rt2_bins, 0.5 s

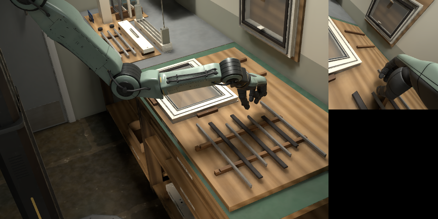R 732 -148 104, 11 5 -99, 90 41 13, 24, tips 20 35 149, 31 77 150, 8 78 150, -14 48 80. Base. Camera 39 -1225 979, 25 78 -57, 92 -37 -10

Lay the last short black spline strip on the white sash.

0 151 41 120 129 127 71 203 128 128 128 128 128 128 128 128 128 128 128 128 128 128 128
